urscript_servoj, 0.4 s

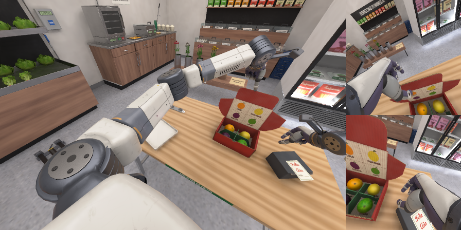R joints 72 32 -72 78 56 -55 58, 714 -105 168, 4 36 -93, 100 -5 2, 14, tips 15 27 124, 15 67 125, 7 44 74, -10 40 66, -21 39 59. L joints 91 19 -69 61 51 -72 58, 781 113 353, 18 -20 -96, -96 -25 -13, 37, tips 15 -11 125, 15 -82 125, 6 -44 74, -10 -40 66, -22 -39 60. Torso joints 671. Base. Head 43 42. Camera 111 57 629, 54 50 -67, 68 -73 0
servoj([1.2487, 0.5522, -1.2504, 1.3613, 0.9699, -0.9637, 1.0135]) # right
rq_move(219) # right
set_thumb([0.015, 0.027, 0.124]) # right
set_index([0.015, 0.067, 0.125]) # right
set_middle([0.007, 0.044, 0.074]) # right
set_ring([-0.010, 0.040, 0.066]) # right
set_little([-0.021, 0.039, 0.059]) # right
servoj([1.5841, 0.3398, -1.2026, 1.0651, 0.8929, -1.2584, 1.0170]) # left
rq_move(158) # left
set_thumb([0.015, -0.011, 0.125]) # left
set_index([0.015, -0.082, 0.125]) # left
set_middle([0.006, -0.044, 0.074]) # left
set_ring([-0.010, -0.040, 0.066]) # left
set_little([-0.022, -0.039, 0.060]) # left
set_torso([0.671])
set_base([0.000, 0.000, 0.0000])
set_head([0.7489, 0.7398])

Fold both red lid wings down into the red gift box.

servoj([1.2485, 0.5517, -1.2503, 1.3593, 0.9708, -0.9630, 1.0121]) # right
set_index([0.015, 0.066, 0.125]) # right
set_middle([0.007, 0.044, 0.073]) # right
set_ring([-0.010, 0.041, 0.065]) # right
set_little([-0.021, 0.039, 0.060]) # right
servoj([1.5724, 0.3216, -1.2037, 1.0297, 0.8942, -1.2464, 1.0050]) # left
rq_move(177) # left
set_thumb([0.015, -0.016, 0.125]) # left
set_index([0.015, -0.077, 0.125]) # left
set_middle([0.006, -0.043, 0.074]) # left
set_ring([-0.010, -0.041, 0.065]) # left
set_little([-0.021, -0.039, 0.060]) # left
set_base([0.000, 0.000, -0.0001])
